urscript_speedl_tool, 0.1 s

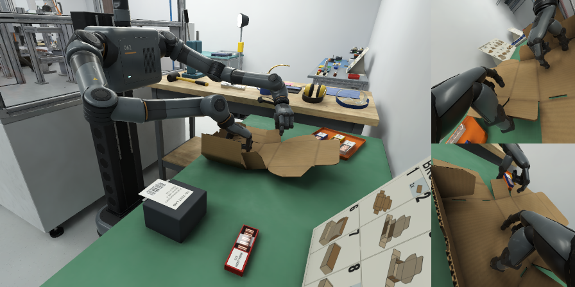R 104 437 818, 0 100 1, 99 0 16, 45, tips 17 4 123, 27 89 124, 6 44 75, -13 40 67. L 287 398 910, 1 92 -39, -1 39 92, 39, tips 17 -8 116, 27 -83 117, 6 -44 75, -13 -40 67. Base. Camera 1275, 1 44 90, 100 -3 0

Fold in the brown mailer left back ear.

speedl(in_tool([0.000, 0.000, 0.000, 0.00, 0.00, 0.00]), a=5) # right
rq_move(175) # right
set_thumb([0.000, 0.000, 0.000]) # right
set_index([0.000, 0.000, 0.000]) # right
set_middle([0.000, 0.000, 0.000]) # right
set_ring([0.000, 0.000, 0.000]) # right
speedl(in_tool([0.076, -0.096, -0.012, -0.27, -0.02, 0.01]), a=5) # left
rq_move(195) # left
set_thumb([0.004, -0.075, -0.010]) # left
set_index([-0.005, 0.071, -0.018]) # left
set_middle([0.000, 0.000, -0.010]) # left
set_ring([0.000, 0.000, -0.010]) # left
set_base([0.000, 0.000, 0.00])
